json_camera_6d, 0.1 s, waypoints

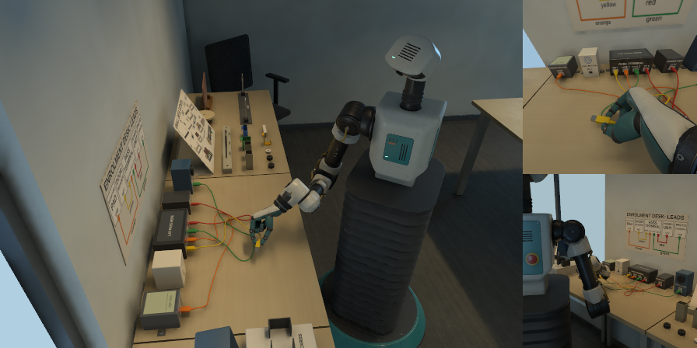R -9 236 1361, -14 99 -6, -97 -13 18, 3, tips 16 34 124, 16 60 125, 7 45 63, -10 43 56, -22 42 51. Base. Camera 1048, -1 -82 -58
{"arm": {"position": [-0.009, 0.236, 1.361], "rotation": [-0.171, -0.082, -0.982, -0.975, -0.131, 0.180], "gripper": 0.003, "thumb": [0.016, 0.034, 0.124], "index": [0.016, 0.060, 0.125], "middle": [0.007, 0.045, 0.063], "ring": [-0.010, 0.043, 0.056], "little": [-0.022, 0.042, 0.051]}, "base": [0.000, 0.000, 0.000]}

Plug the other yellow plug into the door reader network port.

{"arm": {"position": [-0.010, 0.237, 1.361], "rotation": [-0.171, -0.081, -0.982, -0.975, -0.131, 0.180], "gripper": 0.000, "thumb": [0.016, 0.041, 0.122], "index": [0.016, 0.053, 0.123], "middle": [0.007, 0.045, 0.063], "ring": [-0.010, 0.042, 0.056], "little": [-0.022, 0.042, 0.051]}, "base": [0.022, 0.008, -0.016]}
